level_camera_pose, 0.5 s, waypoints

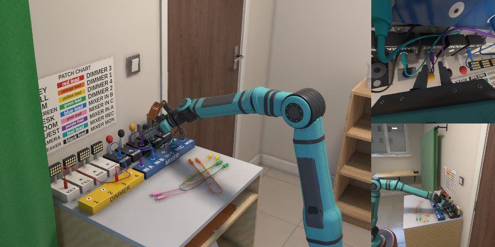R -150 859 1766, -79 60 13, -17 -1 -99, 26. Camera 949, 1 41 91, 100 -2 0
R463715692421560513483499401026

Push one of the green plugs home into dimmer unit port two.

R486700674450585517468500405026
